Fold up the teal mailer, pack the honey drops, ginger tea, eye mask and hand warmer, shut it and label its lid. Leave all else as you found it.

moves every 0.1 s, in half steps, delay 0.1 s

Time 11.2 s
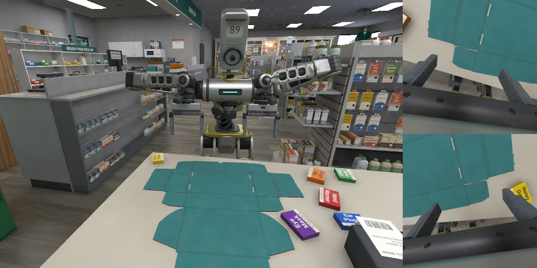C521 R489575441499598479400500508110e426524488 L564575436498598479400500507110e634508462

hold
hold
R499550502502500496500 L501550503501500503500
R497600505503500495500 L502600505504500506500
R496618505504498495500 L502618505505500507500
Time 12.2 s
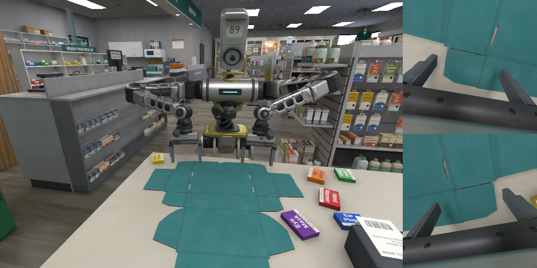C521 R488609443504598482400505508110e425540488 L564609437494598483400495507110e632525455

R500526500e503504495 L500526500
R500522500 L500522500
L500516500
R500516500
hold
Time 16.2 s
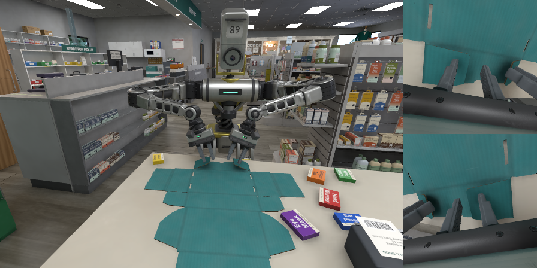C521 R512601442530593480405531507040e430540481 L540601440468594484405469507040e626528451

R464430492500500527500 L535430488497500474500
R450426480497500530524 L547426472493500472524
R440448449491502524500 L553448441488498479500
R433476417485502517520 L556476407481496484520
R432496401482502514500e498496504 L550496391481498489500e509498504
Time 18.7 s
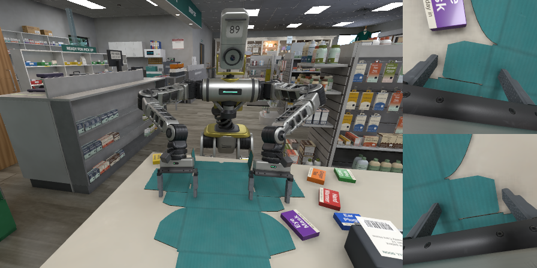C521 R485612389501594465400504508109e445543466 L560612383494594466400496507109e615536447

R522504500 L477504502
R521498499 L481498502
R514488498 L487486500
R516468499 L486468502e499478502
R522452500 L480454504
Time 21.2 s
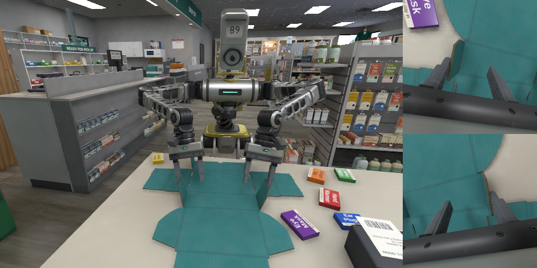C521 R496597388514593465402518507065e446539466 L549597384481592467402482507065e614530447

R535496497499500488470 L465496503501500512470
R538506499500500487500 L461506503500500513500
R535516497498500486491 L465516503500500513493
R532526498498500486500 L468524502500500513500
R529530499500500487500 L472530502502500514500
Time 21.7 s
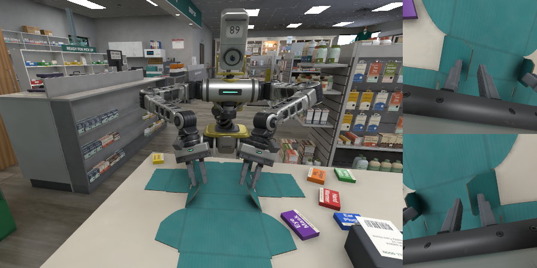C521 R505600388525590464405529507028e448543465 L540600385470590468405471507029e612534446

R523532498500500487500 L478532500502500514500
R519530498499500488500 L482532500501500512500
R512528499499500493500 L487528500499500506500
R507522499 L493520501
R500496500501500503500 L500494500499500497500
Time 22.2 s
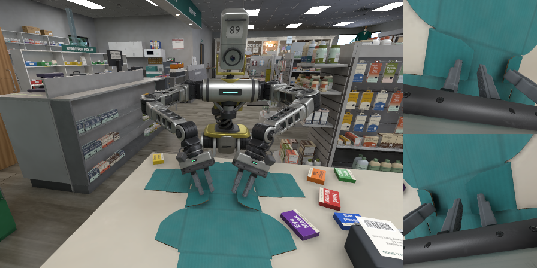C521 R510607387532587463407537507028e449548464 L535607385463587468407463507029e611541446

R493466501500500509512 L506468501499500493512e497468501
R486448502499500515500e503460495 L513448500500500487500
R476442504501500521531e504448495 L522440500501500480524e491456500
R465432508504500524500 L537432502501500474500e497454505
R452434517509500527518 L553434510505502471518
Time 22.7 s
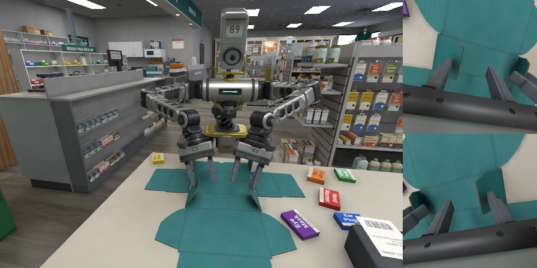C521 R504594388518592465403522507060e449538464 L541594386477592468403478507061e610530446

R435450538517498519500 L568450528513502477500
R424480561525496512517 L583480549523502484517
R419498572530496508500 L591498559528504489500
R417504576531498506514 L594504563529504490513e565492522
R418512574529498505500 L593514560528502492500e560498522
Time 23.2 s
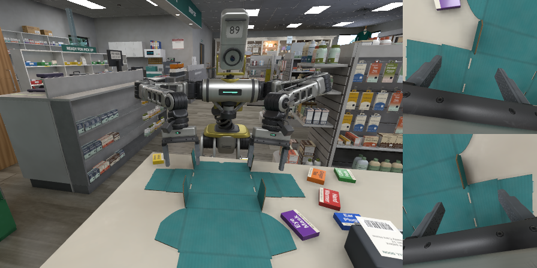C521 R484587404507599486401508508109e439532471 L563587398491599488401491507109e623524451

R422526569527498504500 L587526555524502492500e556506522
R432554554517498502500 L575552543516502494500e550520520
R444574538506498501500 L561572529e545530517
R458568527 L546570520503500499500e533528514
R472550517 L532552513
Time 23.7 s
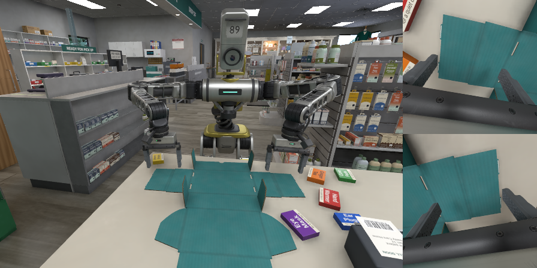C521 R467601418505600499400505507109e429537481 L582601409494600500400494508109e637529456

R485526508 L516528508
R496508503
hold
hold
R499524497 L501522498
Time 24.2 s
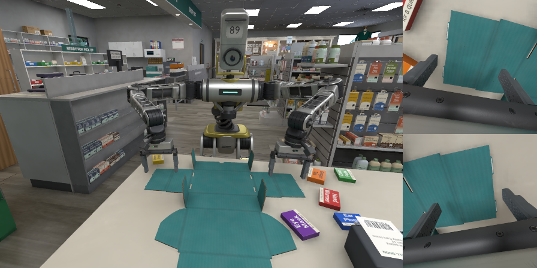C521 R465605419505600499400505507109e428539482 L584605410495600500400495508109e638530457

R500544496 L501544498
R502542496 L501544498
R503528499 L500528500
R506514501 L495514502
R512510499 L488508501
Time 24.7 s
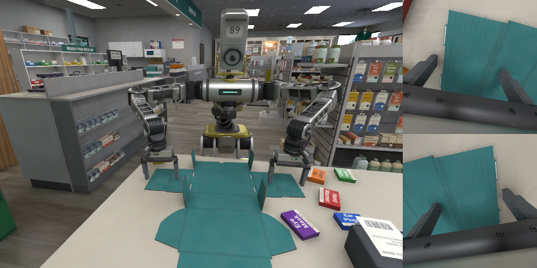C521 R465612418504600499400504507110e430542481 L584612410495600500400495507109e637534456

R519508498 L481508502
R525506499 L474504503
R522498500 L479496503
R518486500 L486486502
R518468500 L486468502
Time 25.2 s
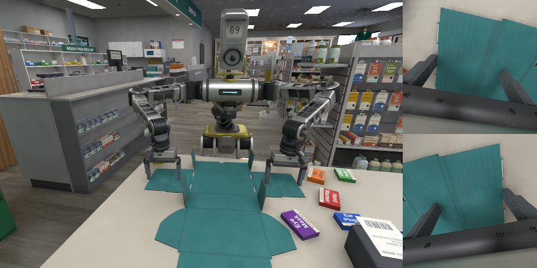C521 R467612418503600500400503508110e431542480 L582612410497600500400497507110e635534455

R521452497 L479452503e497476501
R535442497 L465442503e487470496
R539442497 L461442503e485474495
R509472500 L493472501e505490504
R470512503 L532512498e528506516
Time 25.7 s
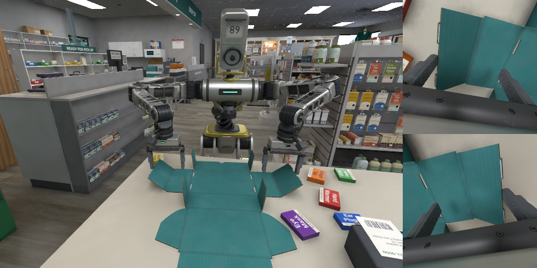C521 R471599418504600499400504507110e431537479 L579600410496600500400496507109e634528455

R461548503 L539548497
R477564502 L523564498
R501552498 L498550499
R521522497500500500496 L479522501500500500496
R525488499501500498500 L474488503499500502500
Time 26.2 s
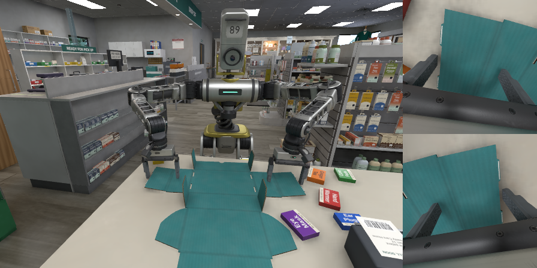C521 R467611418505600500400505507107e430542480 L582611410495600500400495507106e636534455

R527462500501500494478e503482495 L474464503499500506479
R534450499499498488500e500478500 L468450502501500512500e498490499
R552454498498496481460 L449452504502502519460e497486501
R541472498500498487460 L458470504502502514460
R516476499501500498460 L479474501498500504460
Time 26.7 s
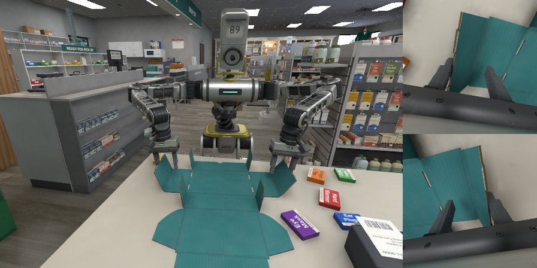C521 R472601418510599500401510507047e430538480 L577601410490600501401490507048e636529456

R509488500501500507468 L490488502498500495467
R503504499500500513482 L497504501500500487481
R498510499500500513500 L503510499500500487500
R500508500500500509500 L502508501500500491500
R500500500500500504500 L502500501
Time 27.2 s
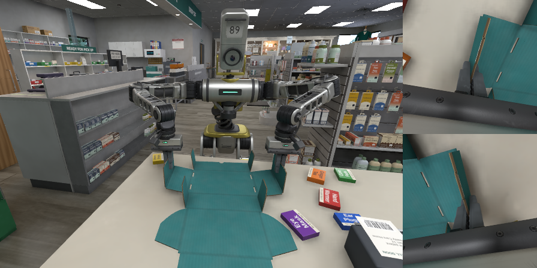C521 R473600418501600500400501507002e433537477 L576600410499600500400499507002e632528454

R502488501 L500488500499500497500
R509462500500500504500 L491462500500500496500
R521438499500500509500 L477438502500500491500
R541430498500500509500 L459430502498500490500e456458490
R557434496500500509500 L442434505500500491500e443458488
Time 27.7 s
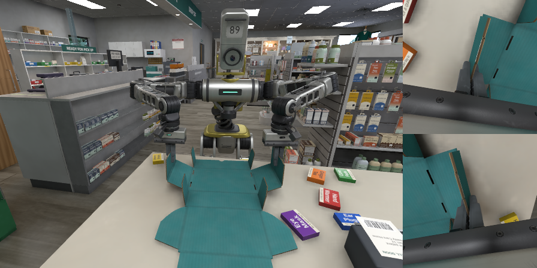C521 R477591418496600500400496507002e435533476 L573591410504600500400504507002e629524453

R571448494500500509500 L429448506500500491500e432468485
R572464493501498507528 L429466506499500493528e432482485
R530486497499498502500 L471486501e473492496
R484500501498500495540 L516498499500500504540
R479482503500500487530 L521482499500500513530
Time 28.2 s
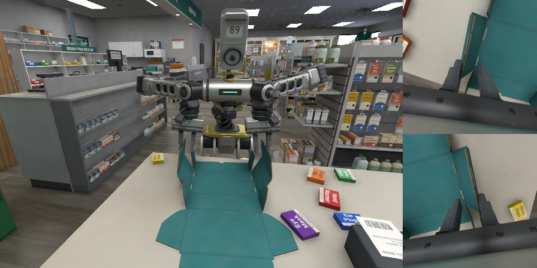C521 R488581417491600500401491507047e444527469 L562581411509600499401509507051e617517451

R496460500500500482500 L504460500502500519500
R501468498499500488500 L500468500500500513500
L500490500500500504500
hold
hold
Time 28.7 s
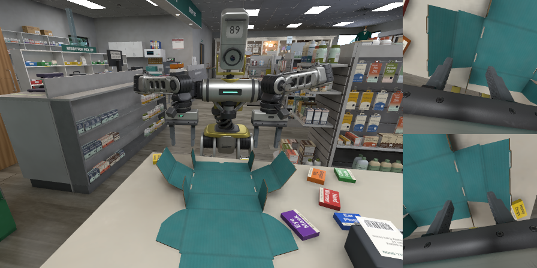C521 R488575417500600500400500507060e441526471 L562575411500600500400500507060e622516453

R513504500502524496506e506494496 L497504539488500501495
R528508498503548495512 L494510577477500502500
R534508499504556495500 L493516592475500501495
R534510499504556495506 L492526590475498501500e527480522
R533514496505556494500 L492542585479498501500e514484513
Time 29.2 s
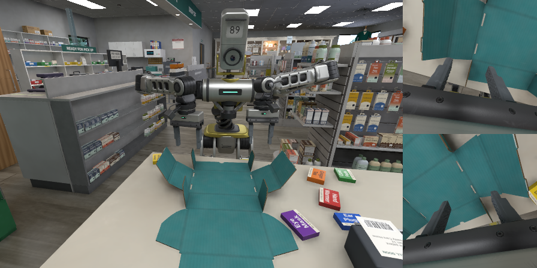C521 R494577416504600502411502545078e444526469 L561579430499598481400500507055e630512458

R532516498505556494507 L494554581481500502495
R535524497504556495500 L496558564486500502500
R533532496504558495506 L497558543491500500495
R533536496505558494500 L498556514496500500500
R532538498503556493506 L498554495500500500495
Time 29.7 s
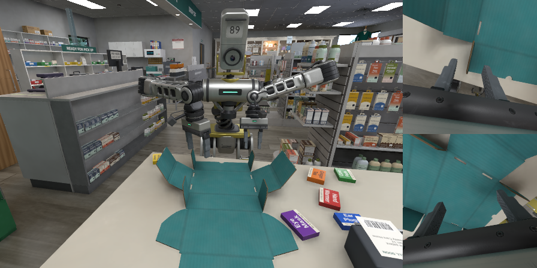C521 R504584415511599503448503585091e448529466 L559594444498595469400500507045e627515455

R532538498503556495500 L499544488500500500500
R532540498504556495505e510506494 L499530488500500500495
R530554497504550495500e513512491 L501514494
R526566497504544495503e511528490 L501504498500500500495
R519576498502534496500
